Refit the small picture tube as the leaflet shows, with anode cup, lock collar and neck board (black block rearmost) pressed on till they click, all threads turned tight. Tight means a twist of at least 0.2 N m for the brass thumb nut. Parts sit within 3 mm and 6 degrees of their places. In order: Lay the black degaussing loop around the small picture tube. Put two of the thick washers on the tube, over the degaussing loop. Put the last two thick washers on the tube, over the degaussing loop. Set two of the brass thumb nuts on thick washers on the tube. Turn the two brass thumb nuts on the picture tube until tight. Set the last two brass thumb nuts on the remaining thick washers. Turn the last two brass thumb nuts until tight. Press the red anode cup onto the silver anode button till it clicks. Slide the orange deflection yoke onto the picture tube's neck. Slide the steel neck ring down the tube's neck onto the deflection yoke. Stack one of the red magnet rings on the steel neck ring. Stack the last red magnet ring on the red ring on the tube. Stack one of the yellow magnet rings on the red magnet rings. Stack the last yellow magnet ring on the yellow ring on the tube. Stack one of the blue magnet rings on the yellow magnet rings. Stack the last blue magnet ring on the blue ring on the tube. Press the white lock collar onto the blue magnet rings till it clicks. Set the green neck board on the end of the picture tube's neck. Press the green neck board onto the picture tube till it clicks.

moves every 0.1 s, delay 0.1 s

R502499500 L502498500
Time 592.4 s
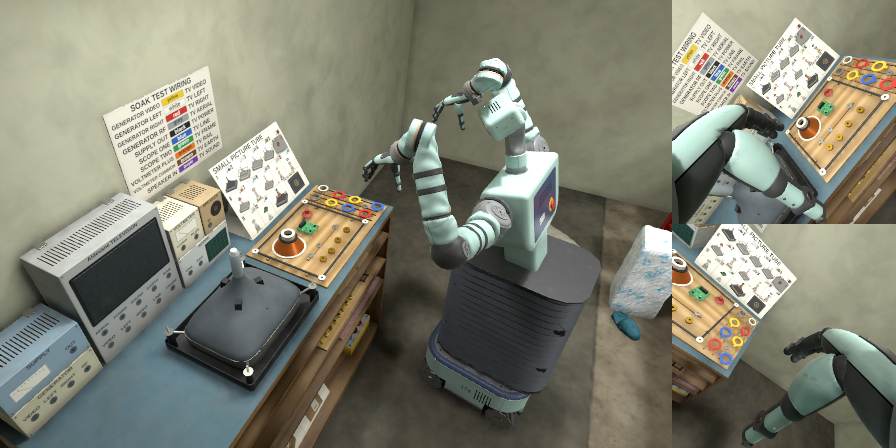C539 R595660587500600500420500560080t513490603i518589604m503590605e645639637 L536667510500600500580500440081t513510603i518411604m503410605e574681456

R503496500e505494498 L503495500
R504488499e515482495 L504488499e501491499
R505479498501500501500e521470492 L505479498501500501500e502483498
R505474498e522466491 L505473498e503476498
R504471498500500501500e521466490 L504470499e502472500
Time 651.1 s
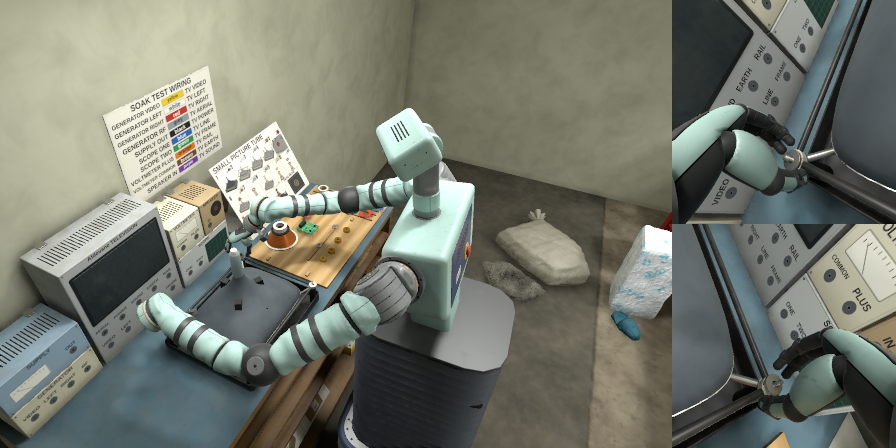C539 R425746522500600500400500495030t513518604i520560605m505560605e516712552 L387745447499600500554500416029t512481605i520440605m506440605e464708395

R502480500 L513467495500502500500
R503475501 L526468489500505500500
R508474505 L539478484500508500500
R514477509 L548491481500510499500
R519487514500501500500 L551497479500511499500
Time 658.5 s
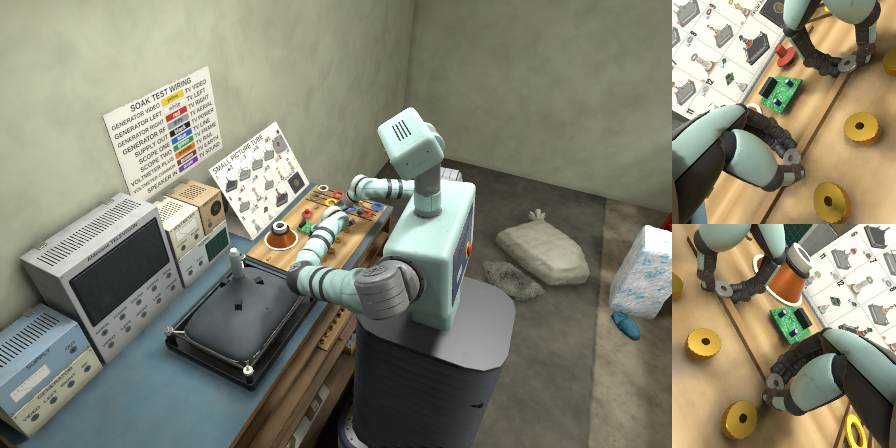C539 R503762579500600500401500512015t513525604i520553605m505552606e599724583 L488762552500600500568500427016t512475604i520446605m506446605e481714463

R500478499m500495498 L500463496500501500500t501495499
R501470498t499505499i500498499 L500452492500503500500e486483498
R500465495m500496498 L498450481500506500500t501494498e480483489
R499463492500499499500t499506499 L496457468500510500500t500493498i500504499m500502499e475488476
R498465486500497499500 L494468457500514500500
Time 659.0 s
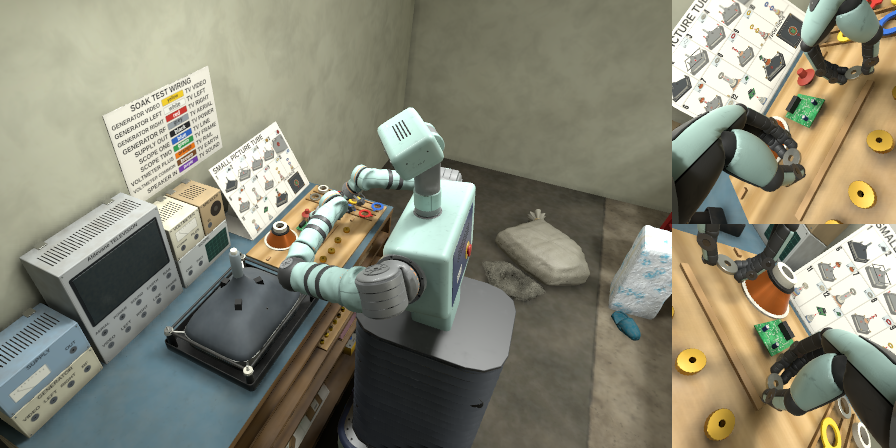C539 R502748578499600500401500512015t513524605i520553605m505552605e596715589 L487740547500600500563500422016t513474604i520446605m506446605e472707457

R496469479500495500500t500508498i499498500m500496498 L493481449499516500500t500494499
R495474473500494500500m500495498e483492508 L493490444499517500500i499504499
R495480468500493500500t501508498e480497505 L493495443499518499500
R494486465500492500500e477500503 L493496444499519499500
R494491464499492500500i500497499e475503501 L493496444499518500500
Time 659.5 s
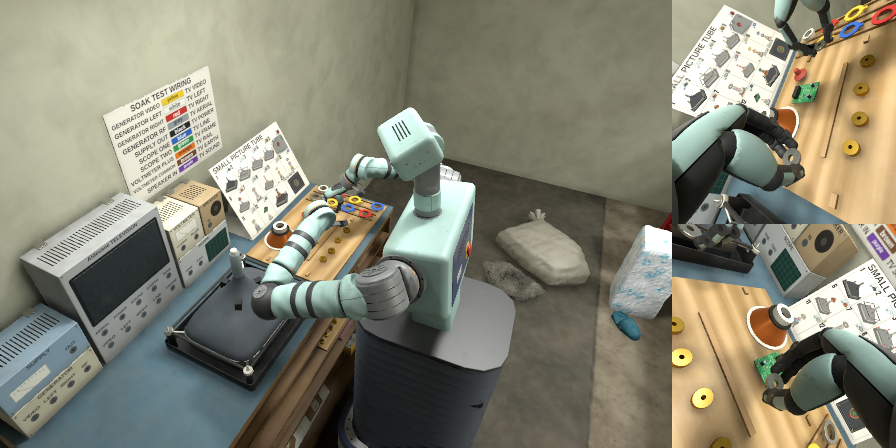C539 R500734565500600501400500501015t513525605i520553605m506552605e587710593 L483733519500600501536501407015t512474604i520447605m506446605e460708428

R494494464499492500500e474506499 L493495443499517500500
R494496463500491500500e472507497 L492493444499516499500
R493496462500491500500e470507496 L490489445499515499500
R493496463499492500500e469507494 L488485446499512500500
R494496463499492500500e468507492 L487480449499509500500
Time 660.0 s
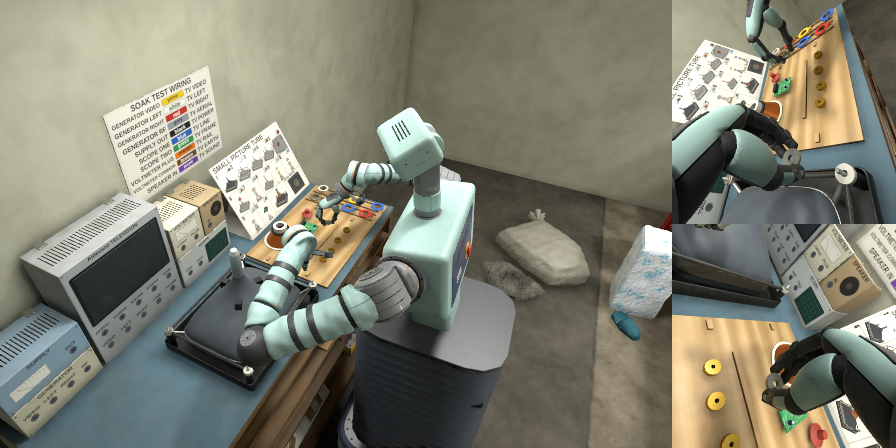C539 R496732545500600500401500485015t513525605i520553605m506552605e571714592 L478729489499600501507501400015t512474604i520447605m506446605e461702393

R494496463500491500500e468507490 L486475452499505499500
R494496463500491500500e467507489 L484471455
R494496464500492500500e467506487 L482469457499499499500
R494496464500492500500t500506498 L480473456499497499500
R494496464499492500500t500506499i499498500 L478480453500496500500
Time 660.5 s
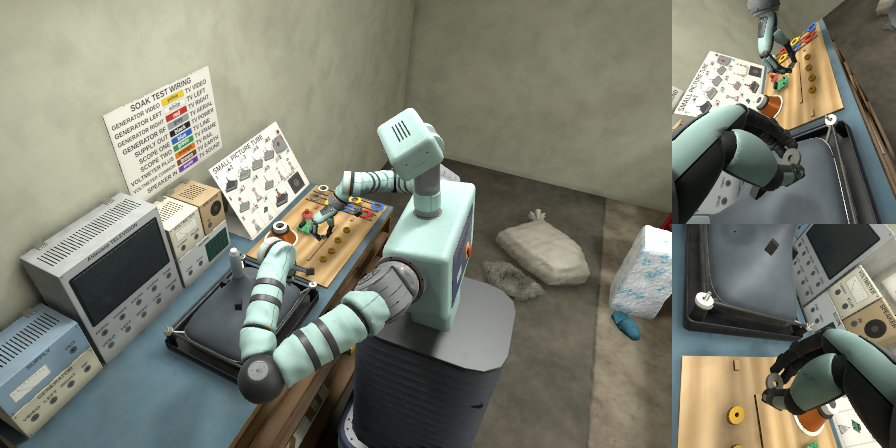C539 R492731525500600501405500470015t513525605i520553605m506552605e553717585 L469714464500600500502500400015t512474604i520447605m506446605e473683366

R495496463499492500500 L477489450500496500500t502494499e542466461
R495496464500492501500 L477499450499496500500e542470469
R494496464500491501500t500507498 L478509451499497500500e537485476
R493496465499491500500i500498499 L479517454499497500500e530511481
R494496466499492500500t500508498 L480523454499496500500e524527484
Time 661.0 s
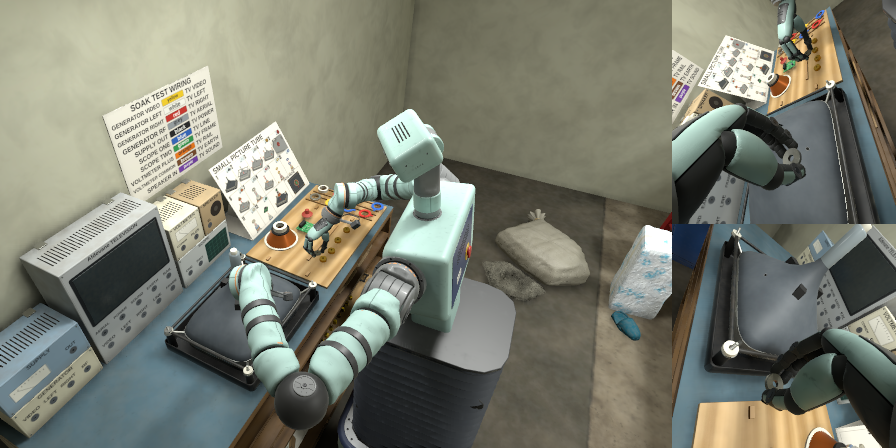C539 R488730505500600501411500455015t513524605i520553606m506551605e536718574 L457714437500600501508501400015t513474605i520447605m506446604e494674350

R495499467499493500500 L481528455499496500500e522532488
R497503474500494500500 L483530461499497500500e516527493
R499508486500496501500 L487532469499497500500e512521496
R500510495 L492527480e507518499
R501507499 L497518491e502511501
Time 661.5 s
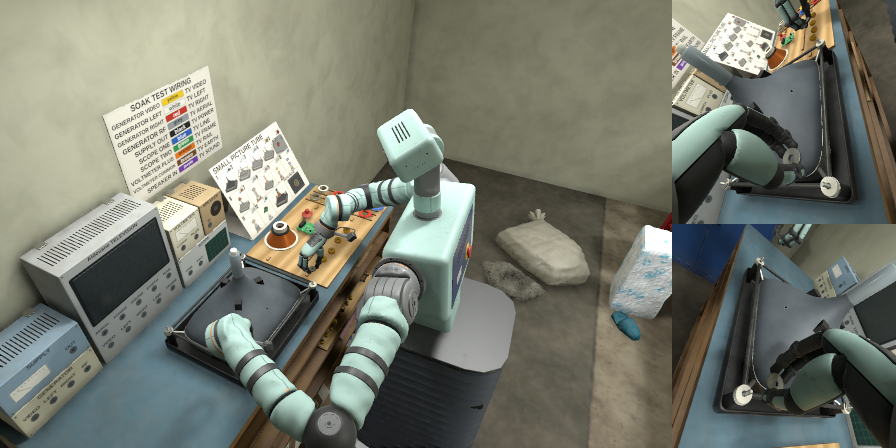C539 R485732491500600501416500446015t513525605i520553605m506551605e530721566 L447730417501600501513501401015t513474605i520447605m506446604e503688346

R502504501 L501510498
L501503500
hold
Lt500494498m500502500
hold
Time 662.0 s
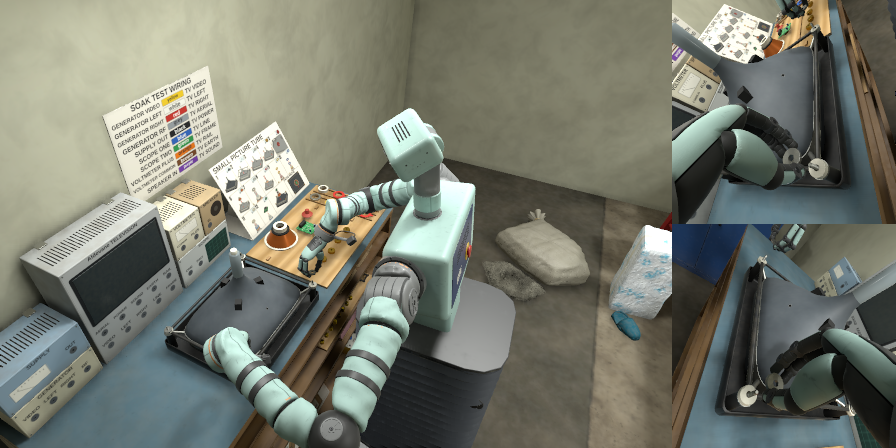C539 R485734491500600500416500446015t513525605i520553605m506551605e531722565 L447734416500600500514500401015t513474605i520447605m506446604e503690346

hold
hold
R502499502 L502498501
hold
L502498501
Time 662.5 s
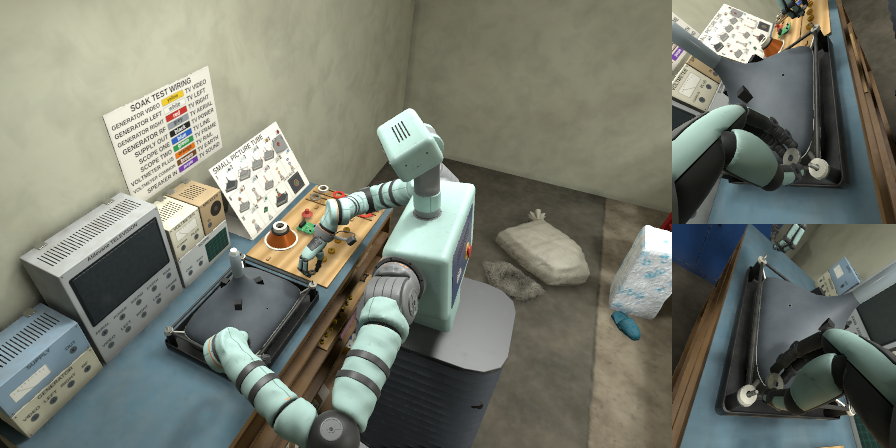C539 R486734491500600500416500446015t513525605i520553605m506551605e532722566 L447734416500600500514500401015t513474604i520447605m506446605e503690346

hold
hold
R503506500 L502505499
R504513501 L503512499
R505514501499500501500 L504514499
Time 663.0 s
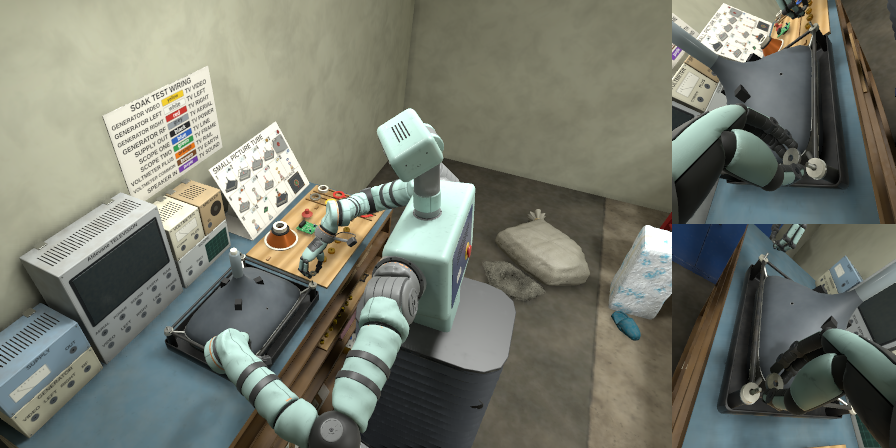C539 R486737491500600500416500446015t513525605i520553605m506551605e534724566 L447737416500600500514500401015t513474604i520447605m506446605e504692346

R504513500 L504513499
R501509500 L501508500500500500500
R498505500 L499505502
R497504501 L499503503
R498503501 L499502503
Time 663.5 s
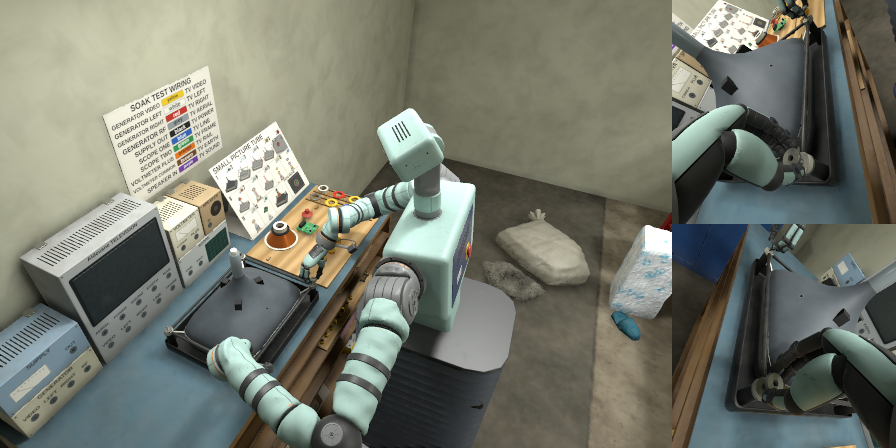C539 R486743491499600499416499446015t513525605i520553605m506551605e537728565 L447743416501600500514500401015t513474604i520447605m506446605e504695347

R500501500
R501499499 L501499500
hold
R502499501 L502498500
hold
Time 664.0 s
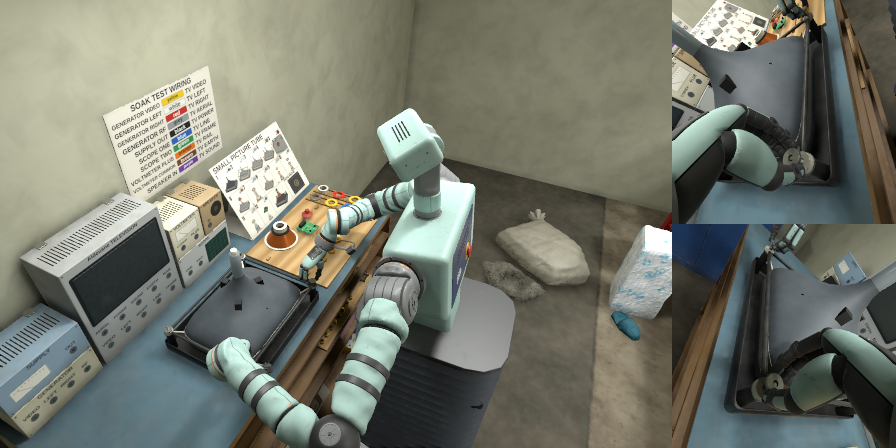C539 R485743491499600500416499446015t513524605i520553605m506551605e537728565 L447743416501600500514500401015t513474604i520447605m506446605e503695347

R502499502 L503499501
R501498502 L502499502
R500498501
R501499500 L501498500
hold
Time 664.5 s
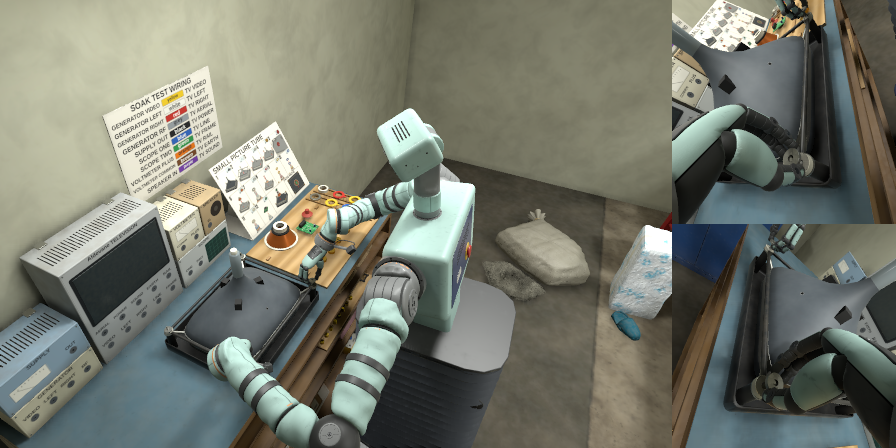C539 R485743492499600500416499446015t513525605i520553605m506552605e538728565 L447743416501600500514500401015t513474604i520447605m506446605e503695347

L501499500
hold
R501499500
hold
hold
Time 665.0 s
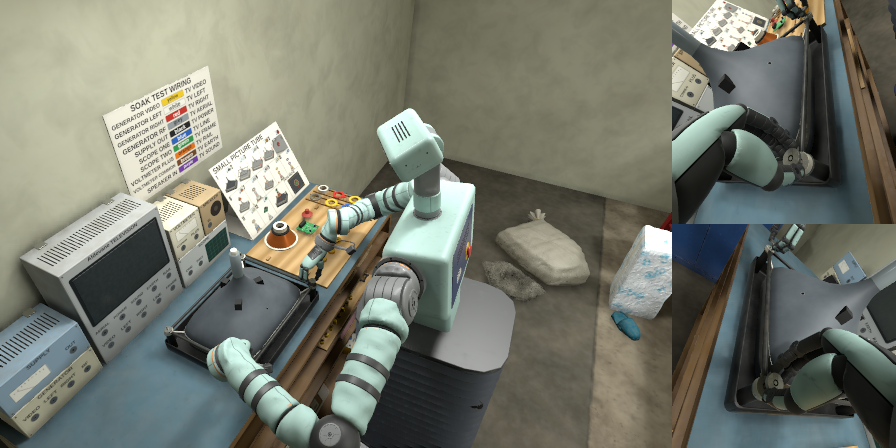C539 R485744491499600500416499446015t513525605i520553605m506551605e538728565 L447744416501600500514500401015t513474604i520447605m506446605e503696347

R501500500 L501500500
R501502500 L501502500
R501503501 L502503501
R502503501 L502502501
R502502500 L501500500
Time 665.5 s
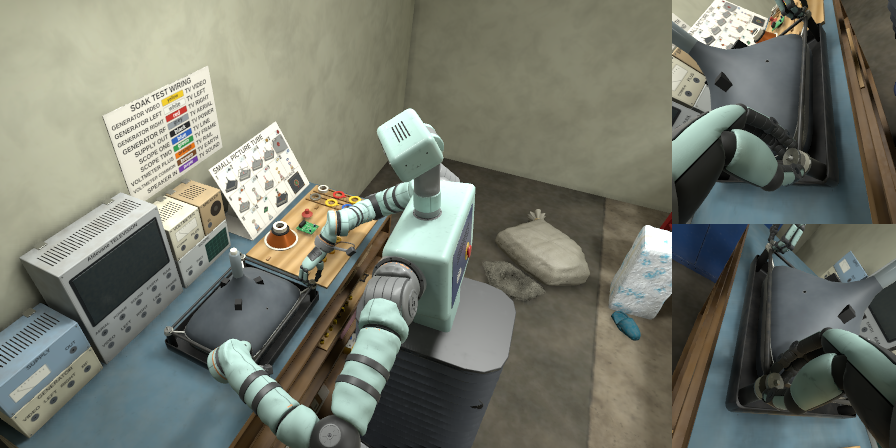C539 R485745491499600499416499446014t513525605i520553605m506551605e539729565 L447745416501600500514500401015t513474604i520447605m506446605e504697347

R501500500t500505499
hold
Rm499496499
hold
hold
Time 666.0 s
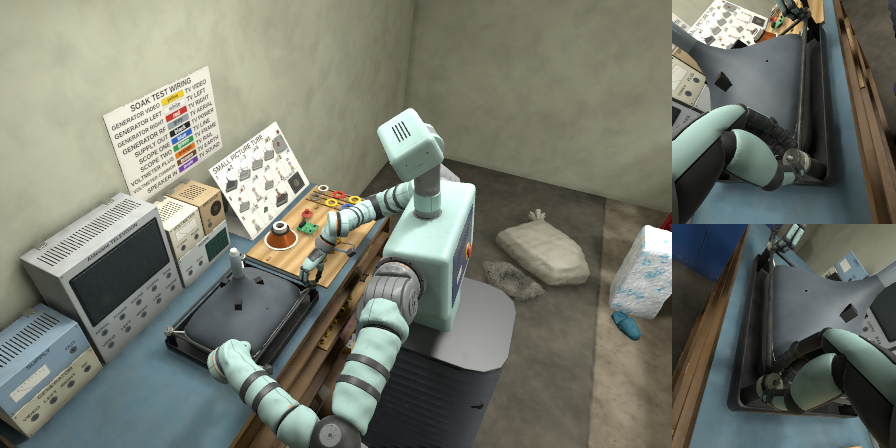C539 R485746491499600500416499446015t513524605i520553605m505551605e539729565 L447745416501600500514500401015t513474604i520447605m506446605e504697347

Rt500503499i500499500m500498499 Lt500497499i500502499m500502499
Rt500499500i500501500m501500500 Lt500501500i500500501m500501500
Rm501501500 Li500499500m500499500
Rt500499500i500502500m500502500 Lt500501500i500498500m500498500
Rt500498500i500503500m500502500 Lt500502500i500497500m500497500
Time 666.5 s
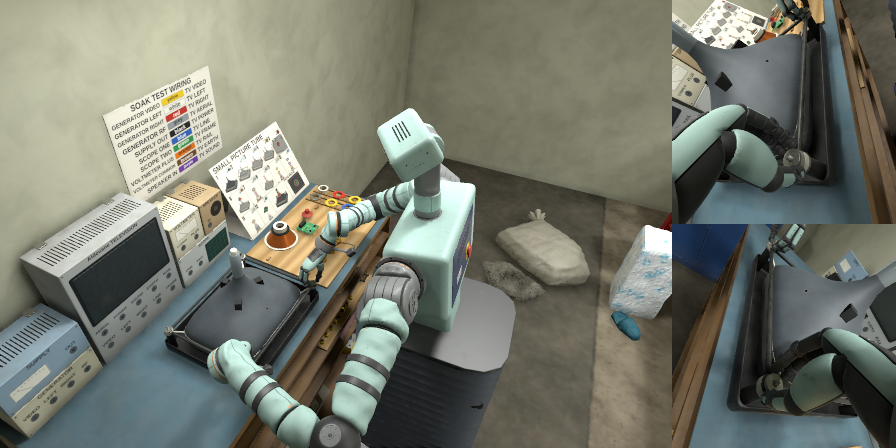C539 R485746491499600500416499446017t513523605i520554605m506552606e539729565 L447745416501600500514500401017t512476604i521446606m506446605e504697347

Rt500497500i500504500m500503499 Lt500503500i500496500m500496500
Rt500493499i500510500m500509499 Lt500507500i500490500m500493500
Li499489500
Rt500496499 L501499501i499490500
Rt500499500i499500500 Li499496500
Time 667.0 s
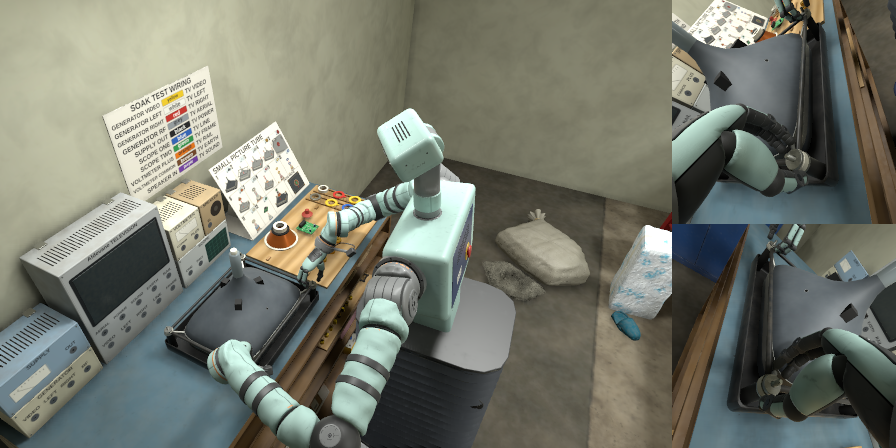C539 R485746491499600500416499446034t513516604i520564605m505561605e539729565 L447746416501600500514500401033t512483604i520436605m506438605e504697347

R502494501 L502491501i500501500
R502487501i500498500 L502477500i500503500
R501480501 L505468508500502500500
R502473503 L510468523500505500500
R504474511500501500500e494486508 L515475537500507500500
